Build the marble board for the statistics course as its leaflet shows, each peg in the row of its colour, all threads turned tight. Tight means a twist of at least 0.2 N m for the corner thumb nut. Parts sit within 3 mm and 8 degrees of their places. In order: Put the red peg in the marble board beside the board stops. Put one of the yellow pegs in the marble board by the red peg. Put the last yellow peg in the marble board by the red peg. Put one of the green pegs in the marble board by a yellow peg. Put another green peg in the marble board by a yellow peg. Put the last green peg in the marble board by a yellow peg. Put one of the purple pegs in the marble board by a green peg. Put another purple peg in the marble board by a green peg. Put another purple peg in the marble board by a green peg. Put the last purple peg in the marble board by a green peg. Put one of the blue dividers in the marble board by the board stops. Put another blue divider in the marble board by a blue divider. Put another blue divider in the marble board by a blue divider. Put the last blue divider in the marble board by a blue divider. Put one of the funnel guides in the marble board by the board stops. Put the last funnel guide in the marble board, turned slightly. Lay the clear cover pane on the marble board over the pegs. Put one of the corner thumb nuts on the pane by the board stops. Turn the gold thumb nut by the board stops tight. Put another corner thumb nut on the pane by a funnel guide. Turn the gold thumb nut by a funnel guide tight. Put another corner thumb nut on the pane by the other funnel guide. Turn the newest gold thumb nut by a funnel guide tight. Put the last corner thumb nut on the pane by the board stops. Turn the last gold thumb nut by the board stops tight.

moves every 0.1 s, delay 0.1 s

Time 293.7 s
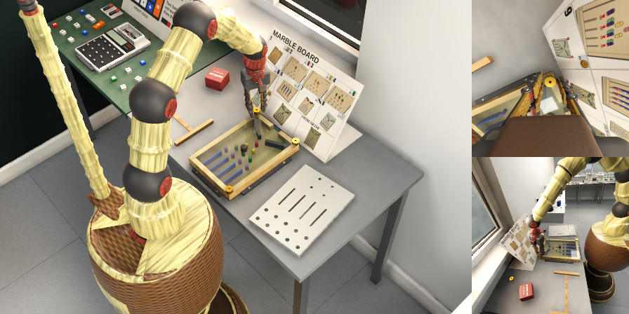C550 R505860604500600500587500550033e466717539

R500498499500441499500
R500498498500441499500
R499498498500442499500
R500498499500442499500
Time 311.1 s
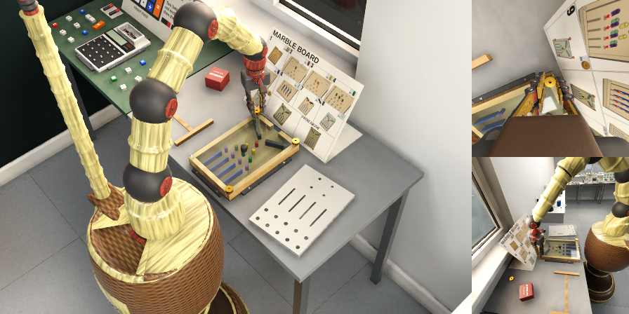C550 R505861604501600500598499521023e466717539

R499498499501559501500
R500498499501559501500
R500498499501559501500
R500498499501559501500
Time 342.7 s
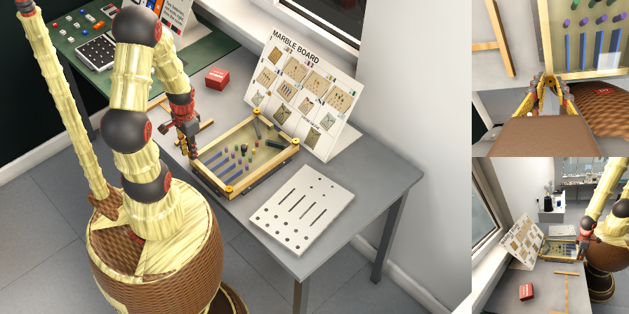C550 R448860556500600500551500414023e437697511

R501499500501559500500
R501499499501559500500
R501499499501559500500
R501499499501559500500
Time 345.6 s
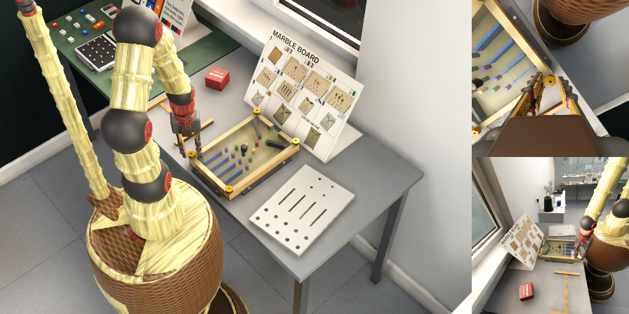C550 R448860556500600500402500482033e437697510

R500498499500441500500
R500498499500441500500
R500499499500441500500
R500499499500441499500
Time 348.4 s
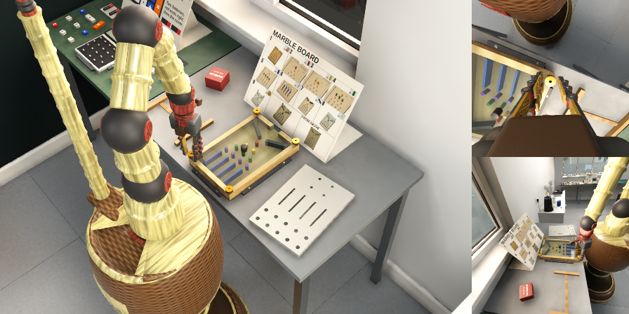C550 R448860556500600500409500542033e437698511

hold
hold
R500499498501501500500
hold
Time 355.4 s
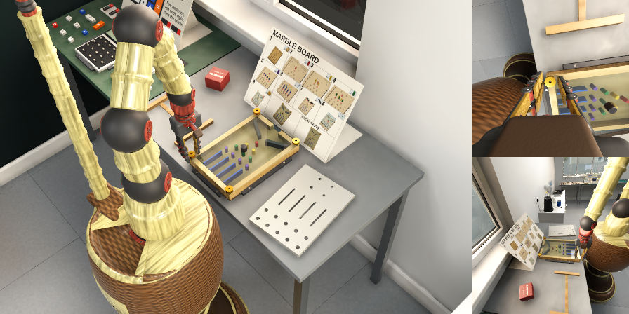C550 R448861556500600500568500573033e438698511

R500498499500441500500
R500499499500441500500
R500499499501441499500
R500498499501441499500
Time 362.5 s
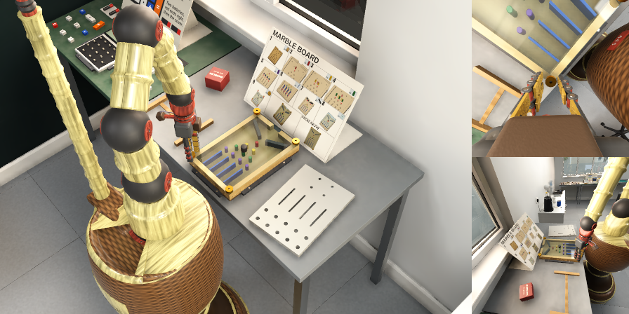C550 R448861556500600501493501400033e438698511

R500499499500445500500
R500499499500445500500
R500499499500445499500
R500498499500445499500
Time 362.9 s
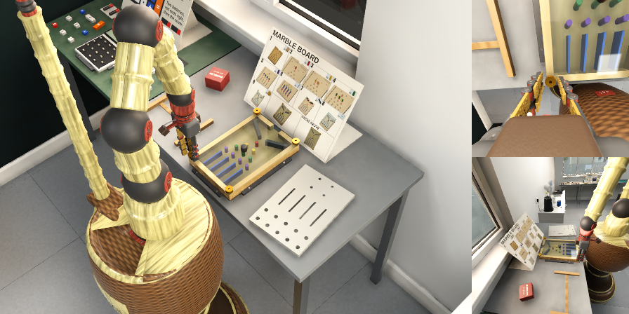C550 R448861556500600500570500428033e438698511

R500498499500445499500
R500498499500445500500
R500499499500445500500
R500499499500445499500
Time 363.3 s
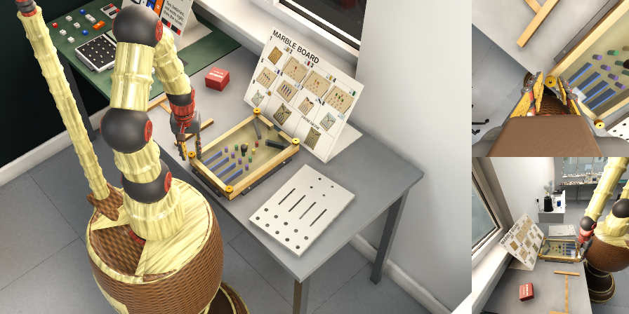C550 R448861556500600500599500514033e438698511

R500499498500449499500
R500498498500469500500
R500498499500489500500
hold
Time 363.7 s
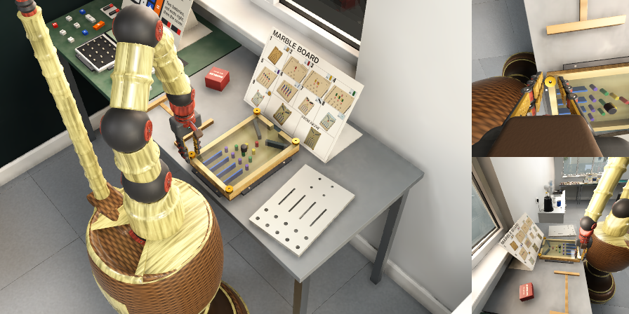C550 R448861556500600500581500559033e438698511

hold
R500499499500501500486
hold
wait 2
R500498499500501500500
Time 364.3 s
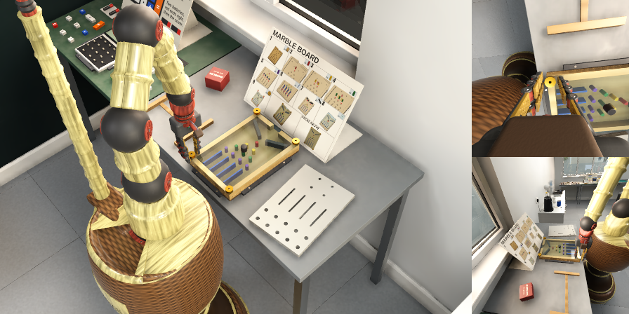C550 R448861556500600500581500559032e438698511

R500498499500505500500
R500498499501521500500
R500498499501539500493
R500498499500547500500
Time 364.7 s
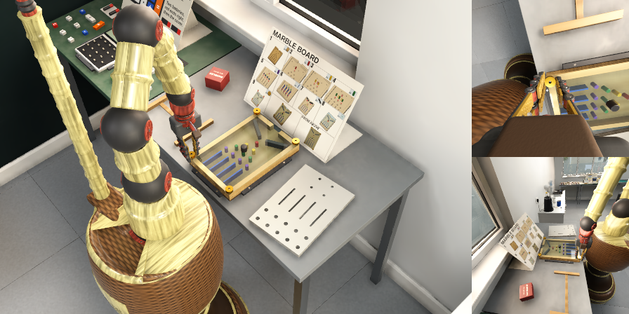C550 R448861556500600500592500539023e438698511

R500498499500548501500
R500498499501548501500
R500498499501548501500
R500498499500548501500
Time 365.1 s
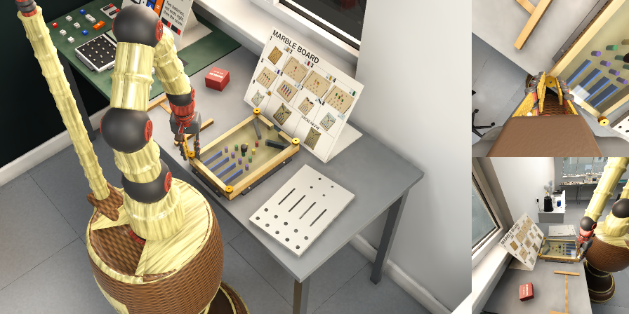C550 R448861556500600500597500477023e438698511

R500498499500547501500
R500498499501539500500
R500498499501530500500
R500498500501525500500
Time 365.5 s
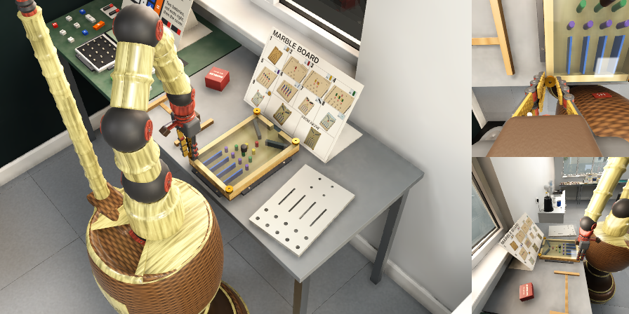C550 R448861556500600500557500418023e438698512

R500498500501525500500
R500498500501525501500
R500498500501525501500
R500498500501525500500
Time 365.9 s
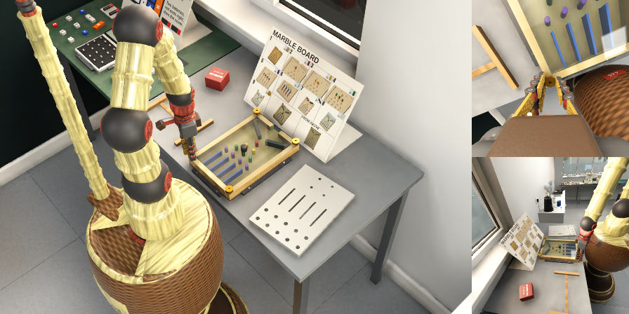C550 R448861556500600500523500403023e438698512

R500498499500524500500
R500498500500519500504
R500498500501513500500
R501498499501510500500
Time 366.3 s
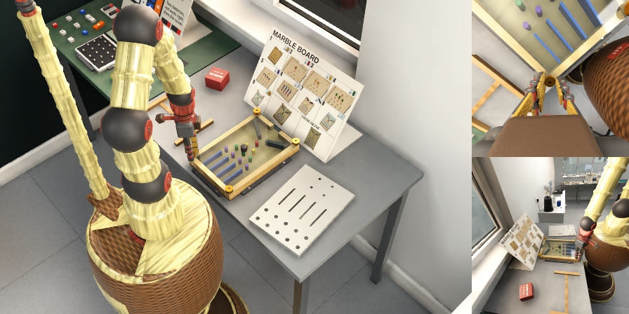C550 R448861556500600499494499400023e438698512

R501498499501509500500
R501498499500508500500
R501498499500508499500
R501498499501509499500
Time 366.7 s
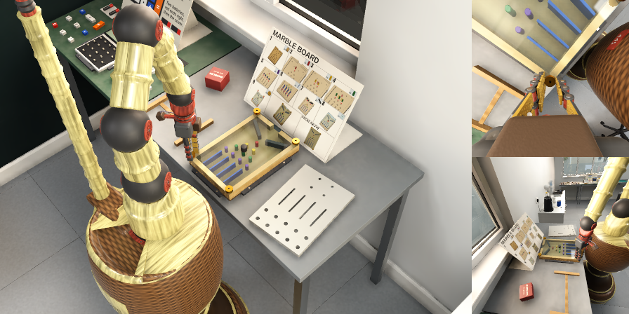C550 R448861556500600500480500402023e438698512

R501498499501509500500
R501498499500508500500
R501498499500508500500
R501498499500509499500
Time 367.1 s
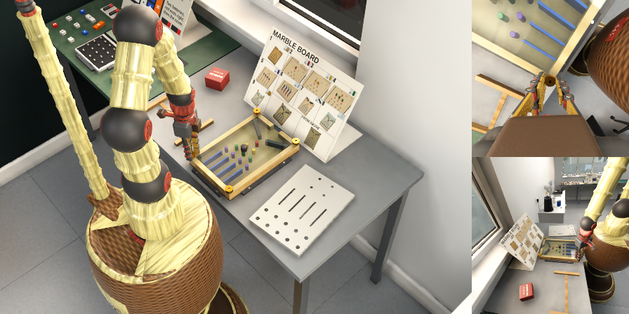C550 R448861556500600500467500405023e438698512

R502498498500510499500
R501498498500516500500
R501498498500521500500
R500498499500494500500
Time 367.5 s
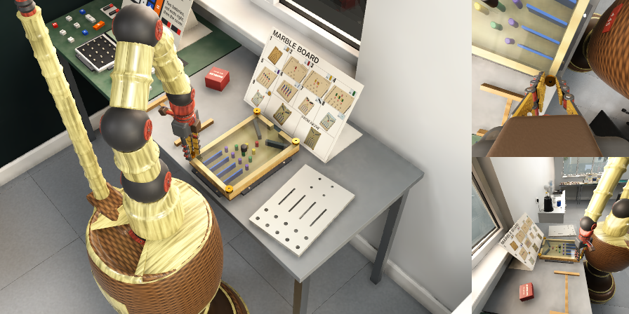C550 R448861556500600500449500414023e438698512

hold
hold
hold
hold
R500498499500499500518
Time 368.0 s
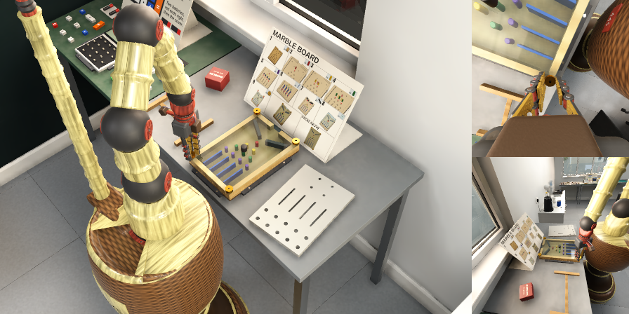C550 R448861556499600500457499410023e438698512

hold
R500497499
hold
hold
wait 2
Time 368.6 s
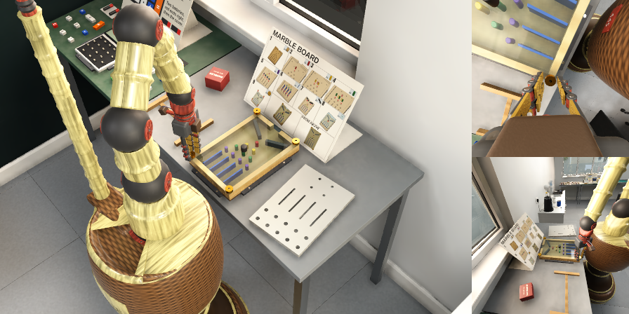C550 R448861556499600500457499410035e438698511

R500497498
R500491498
R501484499
R505472500501497500500
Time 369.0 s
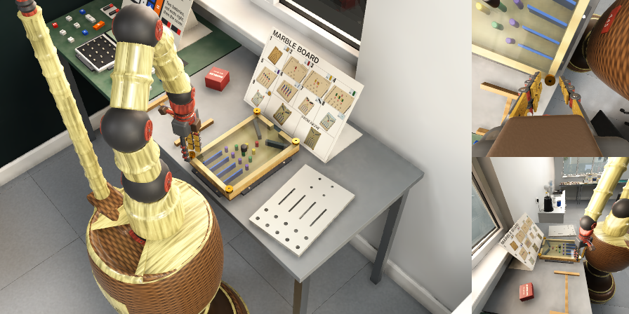C550 R448859556499600500458499409041e437697510

R511462500500493500500
R523455502500484499500
R536454505500475499500
R546458507499469500500
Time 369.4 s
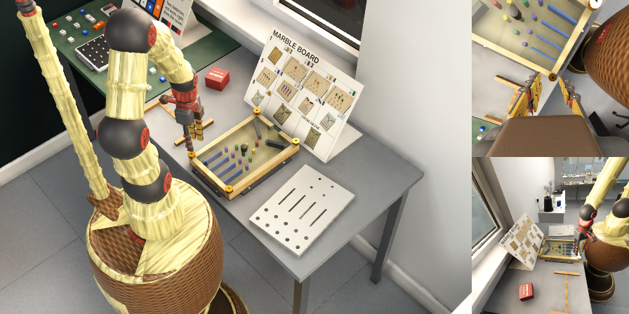C550 R453845557500600501469501405041e436691497

R552465507499465499500
R555477508499464499500
R554488507499464499500
R551495507499465498500
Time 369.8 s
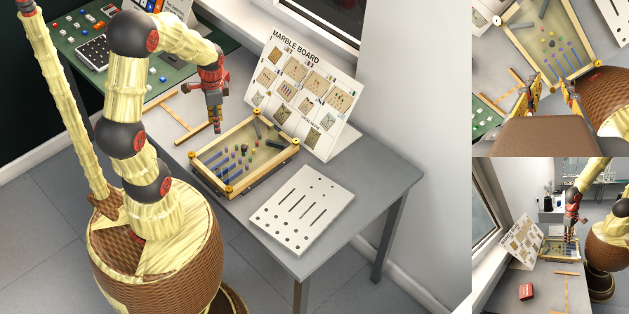C550 R477829561499600501525501403041e442688496

R546498506500469498500
R533499504500477498500
R520499501500486498500
R509499500500493499500
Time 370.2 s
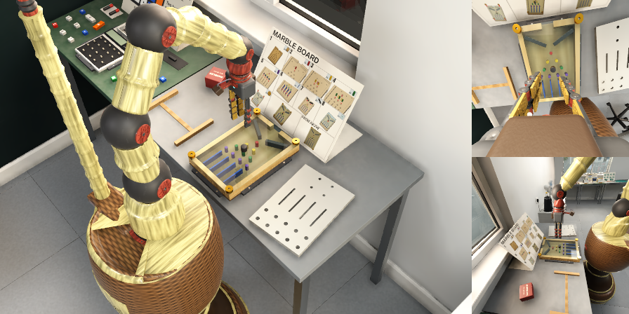C550 R494829564499600500560501420041e448690500

R503498499500498499500
hold
R500499499
hold
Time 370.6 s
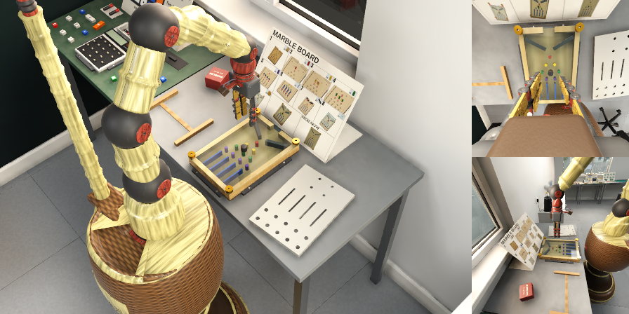C550 R496829564500600500564500423041e448690501

hold
hold
R500499499
hold
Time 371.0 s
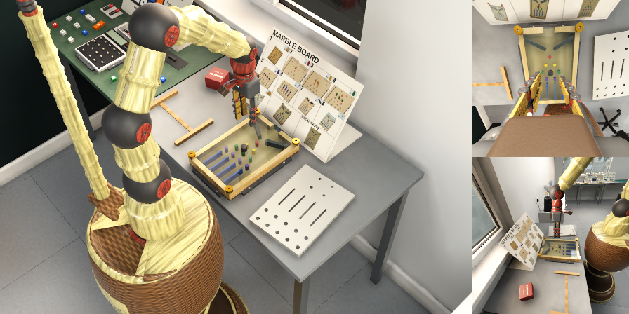C550 R496829564500600500564500423041e449690501

hold
hold
hold
hold
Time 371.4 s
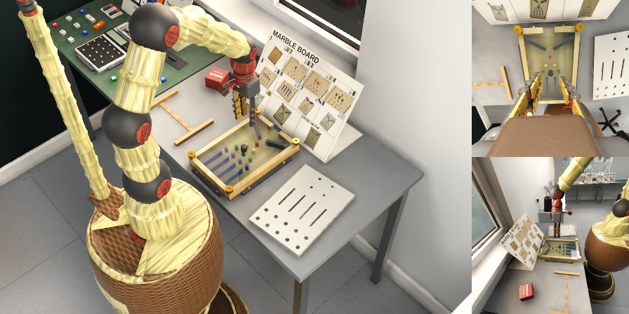C550 R496829564501600500564500423041e449690501

done
